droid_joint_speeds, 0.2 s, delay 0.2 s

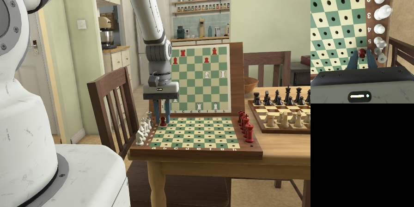R joints 9 56 87 0 37 -9, 657 -90 797, 0 0 -100, 0 100 0, 23. Torso joints 528. Base. Camera -126 -217 1075, 95 18 -27, 17 -98 -7

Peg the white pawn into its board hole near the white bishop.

[0.00, -0.10, 0.04, 0.00, 0.05, 0.00, 0.79, 0.001, 0.000, 0.000, 0.00]
